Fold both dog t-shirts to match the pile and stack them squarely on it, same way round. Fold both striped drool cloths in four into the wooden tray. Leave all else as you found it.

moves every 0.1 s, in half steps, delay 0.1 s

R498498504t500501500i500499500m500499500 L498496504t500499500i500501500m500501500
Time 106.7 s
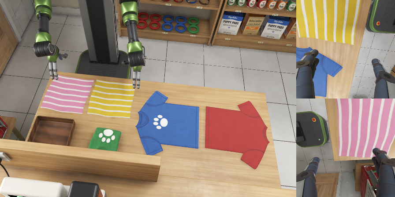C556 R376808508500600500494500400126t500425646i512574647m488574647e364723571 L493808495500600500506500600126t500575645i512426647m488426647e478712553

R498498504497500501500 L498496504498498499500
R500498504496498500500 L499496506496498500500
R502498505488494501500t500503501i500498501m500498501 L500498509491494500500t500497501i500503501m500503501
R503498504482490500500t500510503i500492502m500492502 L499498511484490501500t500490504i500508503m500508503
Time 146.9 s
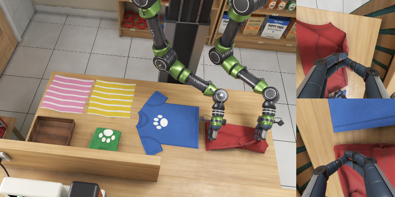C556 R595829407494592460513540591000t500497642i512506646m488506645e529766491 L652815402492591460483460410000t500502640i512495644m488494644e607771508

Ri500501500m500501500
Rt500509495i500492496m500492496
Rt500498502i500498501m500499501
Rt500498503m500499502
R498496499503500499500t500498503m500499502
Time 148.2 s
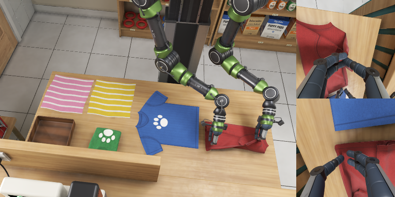C556 R595829403497597476514524596007t500487646i512511647m488512647e532764485 L652815402492591460483460410000t500502640i512495644m488494644e606771509

R501494473532500494500t500497500i500503500m500503500
R500494479528500494500t500493500i500507500m500507500
R499494484522500496500
R498498490517500498500
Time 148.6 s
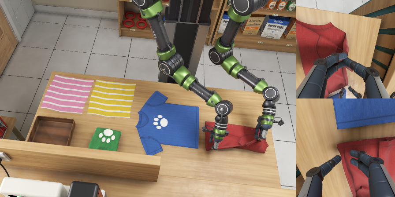C556 R595828399499600493514507599022t500480646i512519647m488519647e535760478 L652815402492591460483460410000t500502640i512495644m488494644e606771509

R498504495513500498500
R499510497510500498500
R498518499508500497500
R497522501507500499500
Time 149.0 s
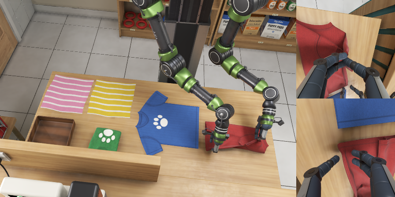C556 R596828398500600502514498599029t500476646i512523647m488523647e537758474 L652815402492591460483460410000t500502640i512495644m488494644e606771509

R497526501505500498500
R499526502505500498500
R499526502
R499520502503500499500
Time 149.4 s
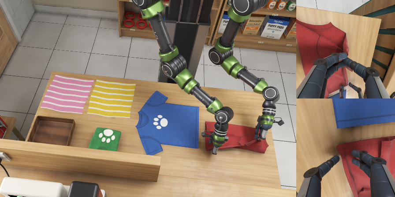C556 R596832397501600505514495599030t500476646i512523647m488523647e538756472 L652815402492591460483460410000t500502640i512495644m488494644e606771509

R497514501
R497508501
hold
hold
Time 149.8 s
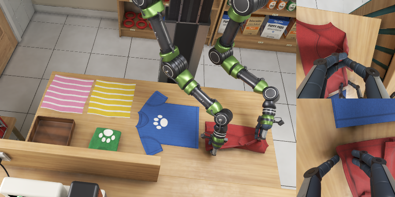C556 R596835397501600507514493599029t500476646i512523647m488523647e539756471 L652815402492591460483460410000t500502640i512495644m488494644e606771509

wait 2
R498502504t500501500i500499500
R500502504t500504499i500496499m500497499
R499502506t500510497i500492498m500492498
R500502509t500518493i500485495m500485495
Rt500519492i500484495m500484495
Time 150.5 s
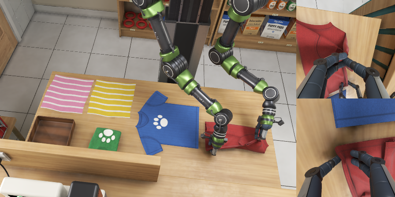C556 R596836398501600507514493599018t500483644i512518646m488518645e539755471 L652815402492591460483460410000t500502640i512495644m488494644e606771509

R501500507t500522488i500480492m500481492
R501500507t500516492i500485494m500485495
R500500509t500514493i500487495
R498500508m500486495
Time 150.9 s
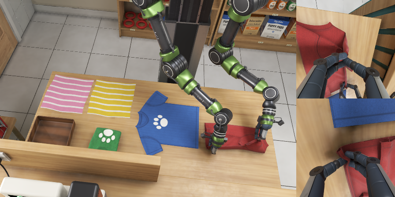C556 R596836398501600507514493599000t500496639i512507642m488508643e539756471 L652815402492591460483460410000t500502640i512495644m488494644e606771509

R498500508t500515493i500486494m500486494
R498500508t500516492m500485494
Ri500485493m500485493
R499500506t500517491m500484493
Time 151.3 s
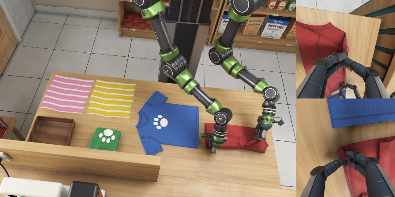C556 R596836399501600507514493599000t500496640i512507644m488508644e538756472 L652815402492591460483460410000t500502640i512495644m488494644e606771509

hold
Ri500484492
R498498504m500483492
Rt500517490
R498500504
R498500504
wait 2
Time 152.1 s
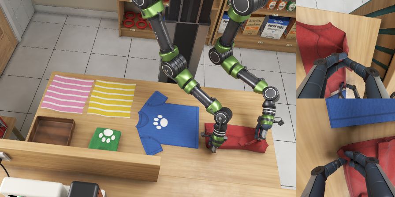C556 R596836400501600507514493599000t500496640i512506644m488508644e538757472 L652815402492591460483460410000t500502640i512495644m488494644e606771509

hold
R498496504497500501500 L498500504
R500494504495500502500 L499500506498500499500
R499490506490500502500 L500502509497500501500
R500486509483500502500 L501504512496500500500
R500482513478500502500 L499506515495500502500
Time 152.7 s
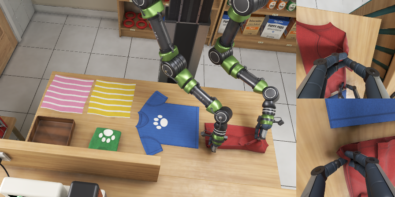C556 R596836400500600505514495599000t500496640i512507644m488508644e538757474 L652815403492591460483459410000t500502640i512495644m488494644e606771509

R501480516473500504500 L500506518493500501500
R501480516471500503500 L500508521
R501480516469500504500 L500508521493500501500
R501484514470500505500 L500510521
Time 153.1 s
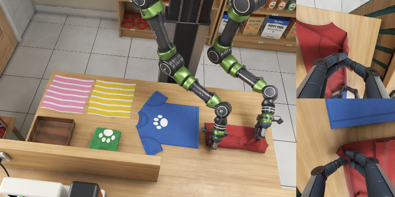C556 R596833402499600492514508599000t500496640i512507644m488508644e535760479 L652816405492590457483456412000t500502640i512495644m488494644e604771511

R501488516473500504500 L500512521493500501500
R501494516475500505500 L502512522
R500498518476500503500 L502514522495500502500
R500500518476500503500 L501516523495500502500
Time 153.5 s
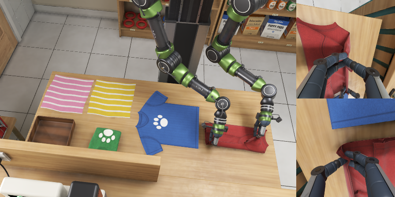C556 R596831404497597478514523596000t500496640i512507644m488508644e533763485 L652818408491589454483453413000t500502640i512495644m488494644e602770512

R501502519476500503500 L502520526493500501500
R500504521478500504500 L501524528493500501500
R502504522478500504500 L502526530
R501506523478500504500 L502528530495500502500
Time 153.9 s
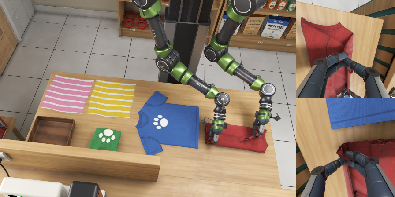C556 R597831406495594465513535593000t500496640i512507644m488508644e532764488 L653821411491587451483451415000t500502640i512495644m488494644e600770513

R502506522478500502500 L503528529495500502500
R502506522478500502500 L502528526495500502500
R501504519481498501500 L502526526496500500500
R500504518483498502500 L501524523496500500500
